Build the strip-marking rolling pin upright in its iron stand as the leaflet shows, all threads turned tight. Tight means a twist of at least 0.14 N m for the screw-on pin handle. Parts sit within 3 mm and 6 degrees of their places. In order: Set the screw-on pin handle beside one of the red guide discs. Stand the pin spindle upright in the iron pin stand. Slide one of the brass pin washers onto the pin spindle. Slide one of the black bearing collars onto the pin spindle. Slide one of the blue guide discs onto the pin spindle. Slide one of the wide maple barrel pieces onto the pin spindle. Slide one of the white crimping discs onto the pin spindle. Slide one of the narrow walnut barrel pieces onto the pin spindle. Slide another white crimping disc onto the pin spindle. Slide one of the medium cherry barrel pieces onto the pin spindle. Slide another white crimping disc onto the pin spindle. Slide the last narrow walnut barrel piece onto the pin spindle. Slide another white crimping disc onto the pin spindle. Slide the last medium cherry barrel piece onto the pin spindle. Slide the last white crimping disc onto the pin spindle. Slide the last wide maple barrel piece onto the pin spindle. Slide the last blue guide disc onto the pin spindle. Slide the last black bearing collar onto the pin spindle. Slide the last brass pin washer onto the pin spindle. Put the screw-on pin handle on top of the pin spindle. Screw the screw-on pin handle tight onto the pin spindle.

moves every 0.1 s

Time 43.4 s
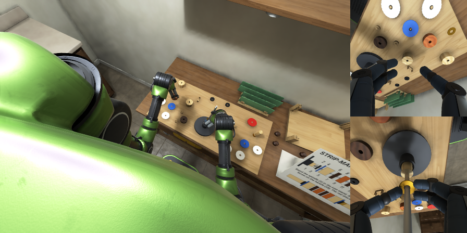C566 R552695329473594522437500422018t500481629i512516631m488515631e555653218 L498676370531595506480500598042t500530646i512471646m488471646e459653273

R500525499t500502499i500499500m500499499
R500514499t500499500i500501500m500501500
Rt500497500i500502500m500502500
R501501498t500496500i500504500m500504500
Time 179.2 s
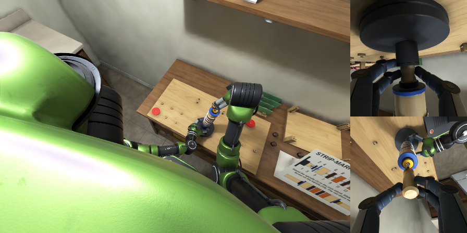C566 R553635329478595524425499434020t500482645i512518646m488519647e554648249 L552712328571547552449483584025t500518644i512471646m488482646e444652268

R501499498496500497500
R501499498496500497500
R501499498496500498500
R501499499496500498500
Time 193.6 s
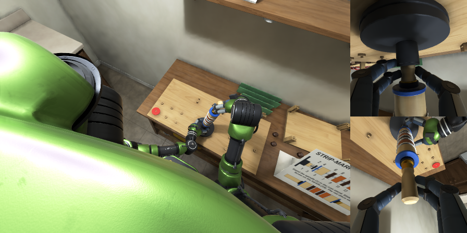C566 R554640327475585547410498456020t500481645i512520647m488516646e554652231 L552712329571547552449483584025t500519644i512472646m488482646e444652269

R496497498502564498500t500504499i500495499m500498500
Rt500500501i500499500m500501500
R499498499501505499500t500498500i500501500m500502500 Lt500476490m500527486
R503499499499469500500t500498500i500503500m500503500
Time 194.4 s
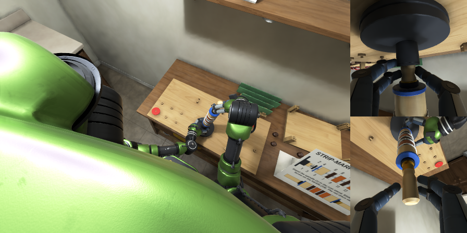C566 R554641328468585542418498443031t500475645i512525647m488523646e555652232 L552712329571547552449483584025t500519644i512472646m488483646e444652269

R502497505502425501500t500505500i500491499m500496500
R502497506503425501500t500506500i500489499m500490500
R502497504503436501500i500494500
R502497502502457501500i500502500m500496500
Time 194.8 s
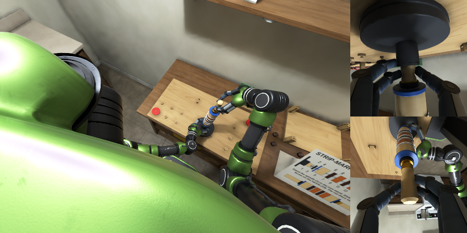C566 R554640329447584507485499401022t500479646i512520647m488517646e563649245 L552712328571547552449483584025t500519644i512472646m488483646e444652268

R501498499501490501500t500502499i500497499m500501500
R499499496500527500500t500505498i500493498m500499499
R498499494500555500500t500506498i500491498m500497499
R498499492501569499500
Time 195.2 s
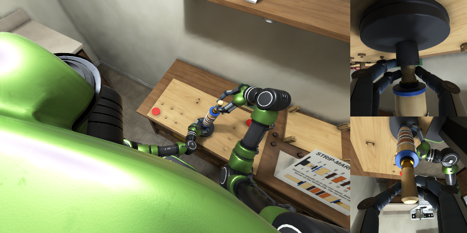C566 R554640328447584512475498403021t500480645i512520647m488517646e561650242 L552712328571547552449483585025t500519644i512472646m488483646e444652268

R498499493501573499500t500507498i500492498m500495499
R497499494501574499500t500508497i500492497m500495498
R497499496501575499500m500496498
R496498497501576498500
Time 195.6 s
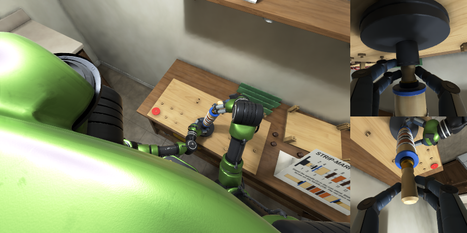C566 R554640328473585546412498452020t500480645i512519647m488516646e555652231 L552712329571547552449483584025t500519644i512472646m488483646e444652269

R496497498502568498500t500505499i500495499m500498500
R496497498t500501500i500499500m500499500
R498497498501521499500t500499500i500501500m500501500
R500498498t500498500i500502500m500502500
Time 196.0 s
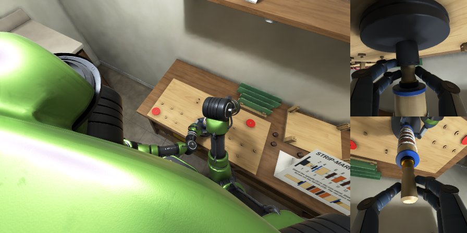C566 R554640327504584554400500508022t500479645i512520647m488516646e550651237 L552712328571547552449483585025t500519644i512472646m488483646e445652268

Rt500497500i500503500m500504500
Rt500495500i500505500m500507500
Rt500496500i500504500
Ri500502500m500505500
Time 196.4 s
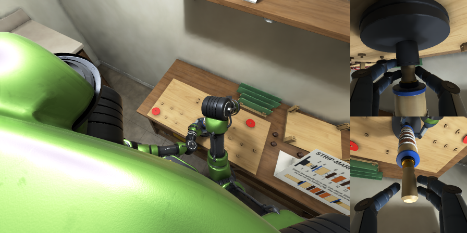C566 R554640327505584554400500509032t500475645i512525647m488522646e550651237 L552712328571547552449483584025t500519644i512472646m488483646e444652268

R499500499500498500500
R501500499500481500500
R504500499500458500500
R506500500500439501500
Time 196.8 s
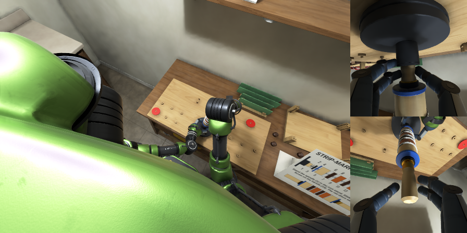C566 R554640327495584553400500492034t500474645i512525647m488525646e552652235 L552712328571547552449483585025t500519644i512472646m488483646e445652268

R505499501500429501500
R504498502501426501500
R503497504502425501500t500502500i500497500m500498500
R503497505503426501500t500511500i500489500m500490500
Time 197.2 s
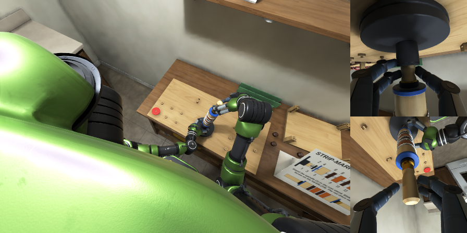C566 R554640328458585532437498422034t500474645i512525647m488525646e557652235 L552712329571547552449483584025t500519644i512472646m488483646e444652269

R502497505503427501500t500503499i500497499m500499500
R501497503503442501500t500505498i500496498m500497499
R501497501502464501500t500505497i500495497m500497498
R500498498501502501500
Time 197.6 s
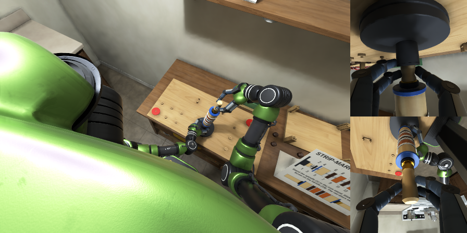C566 R554640328446584500500499400023t500480644i512520646m488520646e564648247 L552712328571547552449483584025t500519644i512472646m488483646e444652268

R499499495500537500500t500506499i500495499m500495499
R497499493500561500500t500505499
R497498492501571499500
R497498494501573499500t500506498i500495499m500495499
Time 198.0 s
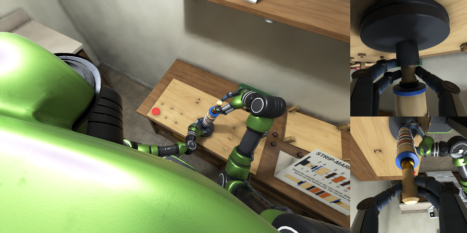C566 R554640328452584525451498413021t500481644i512519646m488520646e559651236 L552712328571547552449483584025t500519644i512472646m488483645e444652268

R497499495501574499500
R496499496501575499500
R495498497501576498500
R495498498502561498500t500503499i500498499m500498499
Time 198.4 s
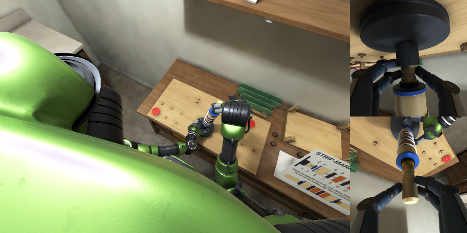C566 R554640327487584552403499477021t500481644i512519646m488520646e553652233 L552712329571547552449483584025t500519644i512472646m488483645e444652269

Rt500499500i500501500m500501500
R499498499501501500500t500498500i500502500m500502500
R503499499499467500500t500497500i500503500m500503500
R505499500499443500500t500497500
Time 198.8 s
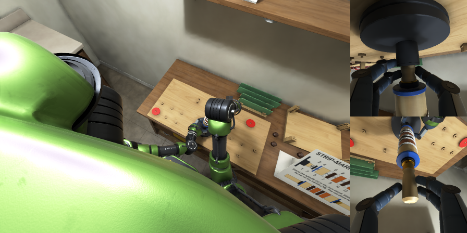C566 R554640327497584554400500495025t500479644i512521646m488522646e552652234 L552712328571547552449483585025t500519644i512472646m488483645e445652268

R505499501500430500500t500498500i500502500
R504499502501426501500
R503498504502425501500t500498501i500501501m500500501
R502497505502425501500t500507501i500492501m500492501
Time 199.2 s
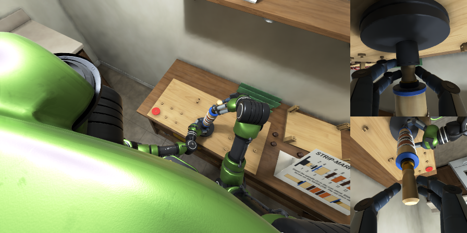C566 R554640328459585534433498425029t500477645i512523646m488523646e557652234 L552712329571547552449483584025t500519644i512472646m488483645e444652269

R502497505502425501500t500500501i500499500m500499500
R502497504502439501500t500505499i500496499m500496499
R501497502502459501500t500507497i500494498m500495498
R500498499502494501500
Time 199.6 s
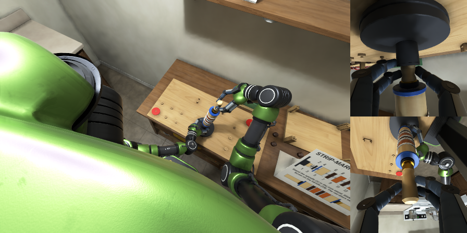C566 R554640328446584503494499400023t500480645i512520646m488520646e564648247 L552712328571547552449483584025t500519644i512472646m488483645e444652268

R499499495501530500500t500507498i500493498m500494498
R498499493500557500500m500494498
R497499492500570500500
R497498493501573499500
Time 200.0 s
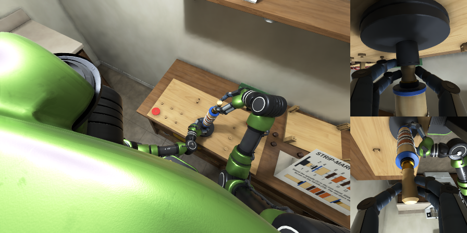C566 R554640328451584523455498411021t500481645i512519646m488519646e559651237 L552712328571547552449483584025t500519644i512472646m488483645e444652268

R497498495501574499500
R497498496501575499500
R496498497501576499500
R495498497501566498500t500504499i500497499m500497499
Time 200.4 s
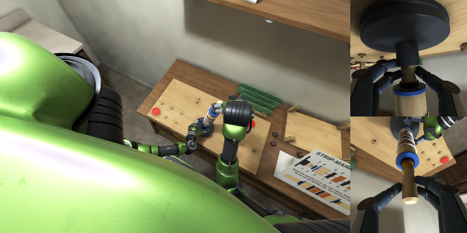C566 R554640327484584551404499473021t500481645i512519646m488519646e553652232 L552712329571547552449483584025t500519644i512472646m488483645e444652269

R496497498t500501500i500499500m500499500
R498498499501508499500t500499500i500501500m500501500
R502499500500473500500t500497500i500503500m500503500
R505500500499447500500t500496500i500504500m500504500
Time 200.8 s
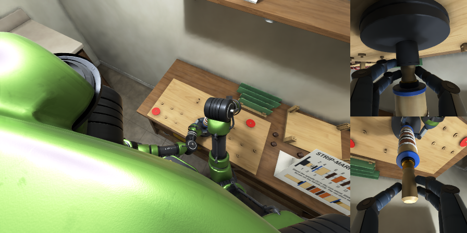C566 R554640327498584554400500497025t500479645i512521646m488520646e551652235 L552712328571547552449483585025t500519644i512472646m488483645e445652268

R505499500500432500500
R504498502501427501500
R503498503502426501500i500501500m500502500
R502498505502425501500t500504500i500493500m500496500
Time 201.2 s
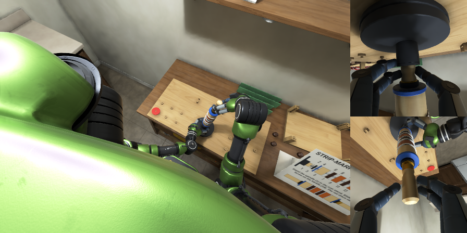C566 R554640328461585536430498428031t500476645i512524646m488523646e556652233 L552712329571547552449483584025t500519645i512472646m488483645e444652269

R502497505502425501500i500490500m500494500
R502497504502435501500t500504500i500496500m500496500
R502496502502455501500t500501500i500501500m500496500
R500497499502486501500i500499500m500499500
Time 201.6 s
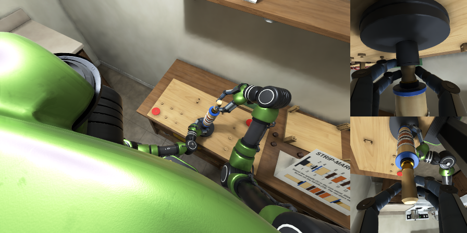C566 R554640328446584501496499400024t500479645i512520647m488519647e564648247 L552712328571547552449483584025t500519644i512472646m488483645e444652268

R499499496501523500500t500503499i500495499m500497499
R498499494500552500500t500507498i500492498m500495498
R498499493500568500500m500494498
R497499493501573499500t500508497m500494498
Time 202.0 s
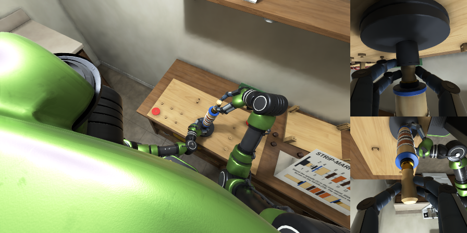C566 R554640328448584516468499405021t500479645i512517646m488519646e559651238 L552712328571547552449483584025t500519645i512472646m488483645e444652268

R497499494501574499500
R496499495501575499500t500508497m500493498
R496498497501576499500t500508498
R495498498502569498500t500505499i500497499m500496499
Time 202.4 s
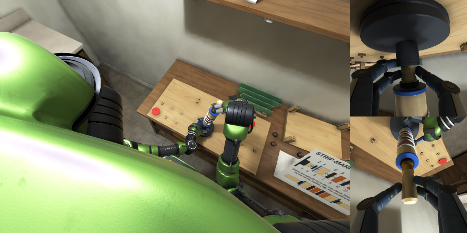C566 R554640327482584551405499469021t500480645i512517646m488519646e553652232 L552712329571547552449483584025t500519645i512472646m488483645e444652269

R496497498501547498500t500501500i500499500m500499500
R497498498501523499500t500499500i500501500m500501500
Rt500498500i500502500m500502500
Rt500497500i500504500m500503500
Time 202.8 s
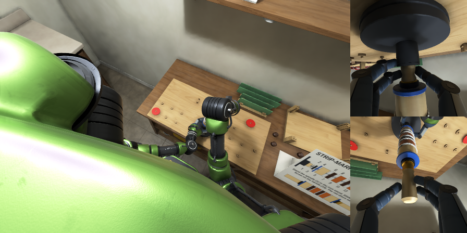C566 R554640327505584555400500509024t500478645i512518647m488520647e550651237 L552712328571547552449483585025t500519645i512472646m488483645e445652268

Rt500496500i500504500m500504500 Lm500526487
Rt500498500
Ri500504500
R499499499500499500500t500499500
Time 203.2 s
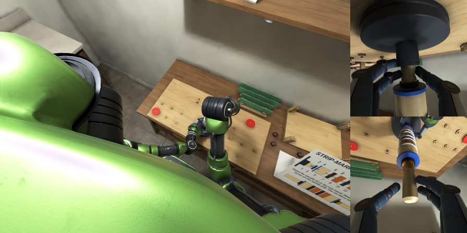C566 R554640327505584554400500509031t500475645i512522647m488524647e550651237 L552712328571547552449483584025t500519645i512472646m488483645e444652268

R501499500499483500500i500503500m500501500
R503499501499460500500
R505500502499441500500t500499500
R505499502500430501500
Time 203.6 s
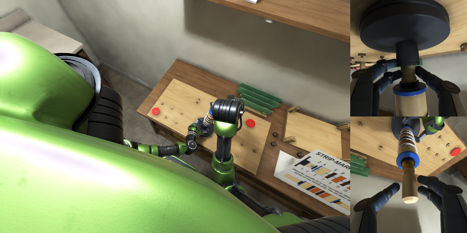C566 R554640328491585552401500484033t500474645i512525647m488525647e553652233 L552712328571547552449483585025t500519645i512472646m488483645e445652268

R504498502501427501500
R503497503502425501500t500501500i500498500m500498500
R503497505503425501500t500510500i500490500m500490500
R502497505503426502500t500502500i500498500m500498500
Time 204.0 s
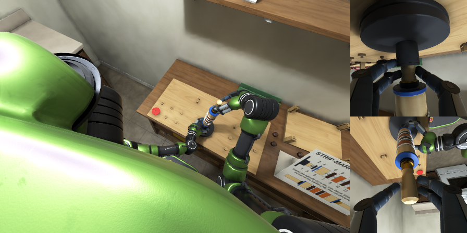C566 R554640329453585524452498412029t500476645i512523647m488522647e559651238 L552712329571547552449483584025t500519645i512472646m488483645e444652269

R502497504502440502500t500501500i500499500m500499500
R501497502502462501500t500501500i500499500m500499500
R500498498501498500500t500506499i500495499m500495499
R498499495501534500500t500509498i500493498m500492498
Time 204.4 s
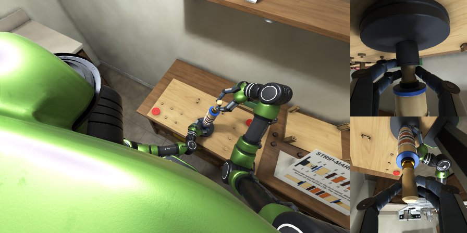C566 R554640329446584499500499400023t500479645i512520647m488520647e564648248 L551712328571547552449483585025t500519645i512472646m488483645e444652268

R497500493500559500500t500509497i500492498m500492498
R497499492501570499500i500494498
R497499493501573499500m500492497
R497499495501574499500
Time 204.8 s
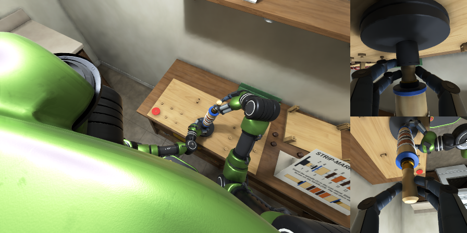C566 R554640328455584529444498417021t500481645i512518646m488519647e557652234 L552712328571547552449483584025t500519645i512472646m488483645e444652269

R496499496501575499500m500492498
R496498497501577498500
R495498498502564498500t500504499i500497499m500496499
Rt500499500i500499500m500500499
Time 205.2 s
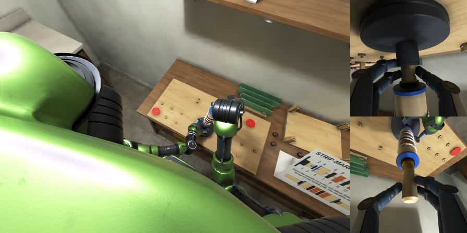C566 R554640328496584553400499494021t500481645i512518646m488519647e551652235 L552712329571547552449483584025t500519645i512472646m488483645e444652269

R499498499501505499500t500498500i500501500m500502500
R502499499499469500500t500498500i500503500m500503500
R505499500499445501500t500497500i500504500m500504500
R505499501500431501500t500496500i500504500m500504500
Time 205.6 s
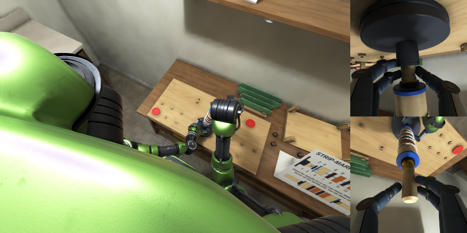C566 R554640328489585552402499479027t500478645i512521646m488522647e553652234 L552712328571547552449483585025t500519645i512472646m488483645e445652268

R504498502501427501500t500497500
R503498503502425501500i500502500m500502500
R502497505502425501500t500505500i500496500m500494500
R502497505502425501500t500510500i500491500m500490500
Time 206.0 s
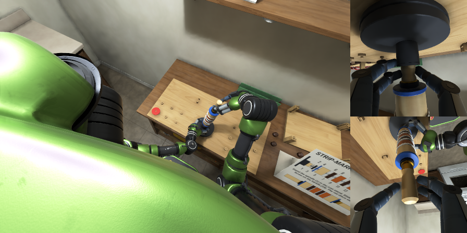C566 R554640328457585530440498420032t500475645i512524646m488524647e558651237 L552712329571547552449483584025t500519645i512472646m488483645e444652269

R502497504502437501500t500502500i500498500m500498500
R501497502502457501500t500505498i500496499m500497499
R500498499502490501500t500507497i500494498m500496498
R499499496501527500500
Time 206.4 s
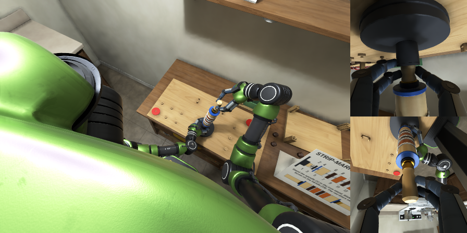C566 R554640329446584499500499400022t500481645i512520646m488520647e564648248 L552712328571547552449483585025t500519645i512472646m488483645e444652268

R498499493500554500500t500507498i500493498m500493498
R498499492500569499500i500493498
R497499493501573499500
R497498495502574499500
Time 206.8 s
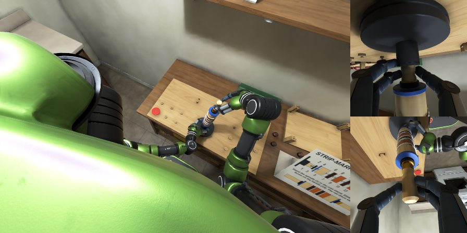C566 R554640328454584527448498415021t500481645i512519646m488519646e557652235 L552712328571547552449483584025t500519645i512472646m488483645e444652268

R496498496502575499500
R496498497501576498500
R495498497501568498500t500504499i500496499m500497499
Rt500501500i500499500m500499500
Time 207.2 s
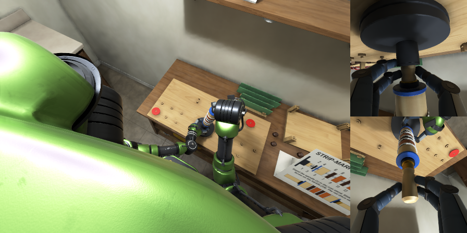C566 R554640328494584553400500490021t500481645i512519646m488519646e552652235 L552712329571547552449483584025t500519645i512472646m488483645e444652269

R498498499501512499500t500499500i500501500m500501500
R501499500500476500500t500498500i500503500m500503500
R504499500499449501500t500497500i500504500m500504500
R505499500499433501500t500496500i500504500m500504500
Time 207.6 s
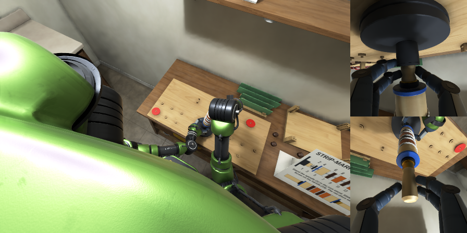C566 R554640328491585552401500483026t500478645i512522646m488521647e552652234 L552712328571547552449483585025t500519645i512472646m488483645e445652268

R505498502501427501500t500497500
R503498503502426501500m500502500 Lt500475489i500522493m500525488
R502498504502426501500t500505500i500493500m500495500
R502498505502425501500t500505500i500490500m500495500
